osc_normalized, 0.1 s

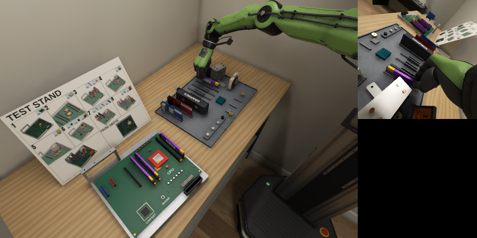R 62 -710 62, -7 -1 -100, 98 19 -7, 1, tips 14 39 124, 20 54 125, 9 55 124, -10 41 57. Base. Camera 685 -168 730, -41 -48 -78, -76 65 0

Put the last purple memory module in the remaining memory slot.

[-0.002, 0.007, 0.027, 0.000, 0.000, 0.000, 0.99, -0.008, -0.004, -0.001, 0.000, 0.000, 0.000, -0.001, -0.008, -0.002, 0.000, 0.000, 0.000, 0.000, 0.000, 0.000]
